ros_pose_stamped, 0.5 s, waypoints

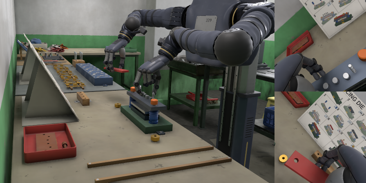R 395 -252 150, -1 2 -100, 98 20 0, 30, tips 16 23 124, 25 68 125, 6 68 126, -10 43 56, -22 42 51. L 401 52 115, 0 -2 -100, -99 11 0, 36, tips 15 -21 124, 24 -71 125, 6 -72 125, -10 -41 61, -22 -40 56. Base. Camera 917 944 352, -46 -86 -23, -89 46 3
right_pose: {position: {x: 0.3948, y: -0.2516, z: 0.1503}, orientation: {x: -0.631, y: -0.775, z: -0.005, w: 0.008}}
right_gripper: {position: 0.0299}
right_thumb: {thumb_x: 0.0163, thumb_y: 0.0233, thumb_z: 0.1242}
right_index: {index_x: 0.0246, index_y: 0.0684, index_z: 0.1254}
right_middle: {middle_x: 0.0057, middle_y: 0.0681, middle_z: 0.1256}
right_ring: {ring_x: -0.0098, ring_y: 0.0430, ring_z: 0.0562}
right_little: {little_x: -0.0219, little_y: 0.0421, little_z: 0.0506}
left_pose: {position: {x: 0.4012, y: 0.0523, z: 0.1146}, orientation: {x: 0.669, y: -0.744, z: 0.006, w: 0.005}}
left_gripper: {position: 0.0356}
left_thumb: {thumb_x: 0.0151, thumb_y: -0.0210, thumb_z: 0.1243}
left_index: {index_x: 0.0238, index_y: -0.0714, index_z: 0.1254}
left_middle: {middle_x: 0.0061, middle_y: -0.0718, middle_z: 0.1253}
left_ring: {ring_x: -0.0099, ring_y: -0.0415, ring_z: 0.0607}
left_little: {little_x: -0.0216, little_y: -0.0401, little_z: 0.0562}
base: {forward: 0.0000, left: 0.0000, turn_left: 0.000}

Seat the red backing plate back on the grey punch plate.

right_pose: {position: {x: 0.3948, y: -0.2493, z: 0.1515}, orientation: {x: -0.633, y: -0.774, z: -0.006, w: 0.009}}
right_gripper: {position: 0.0149}
right_thumb: {thumb_x: 0.0210, thumb_y: 0.0563, thumb_z: 0.1122}
right_index: {index_x: 0.0215, index_y: 0.0523, index_z: 0.1204}
right_middle: {middle_x: 0.0052, middle_y: 0.0523, middle_z: 0.1195}
right_ring: {ring_x: -0.0099, ring_y: 0.0432, ring_z: 0.0561}
right_little: {little_x: -0.0215, little_y: 0.0422, little_z: 0.0505}
left_pose: {position: {x: 0.3997, y: 0.0520, z: 0.1251}, orientation: {x: 0.668, y: -0.744, z: 0.006, w: 0.005}}
left_gripper: {position: 0.0264}
left_thumb: {thumb_x: 0.0151, thumb_y: -0.0253, thumb_z: 0.1244}
left_index: {index_x: 0.0238, index_y: -0.0671, index_z: 0.1255}
left_middle: {middle_x: 0.0066, middle_y: -0.0672, middle_z: 0.1253}
left_ring: {ring_x: -0.0099, ring_y: -0.0406, ring_z: 0.0649}
left_little: {little_x: -0.0217, little_y: -0.0402, little_z: 0.0579}
base: {forward: 0.0001, left: 0.0000, turn_left: 0.000}
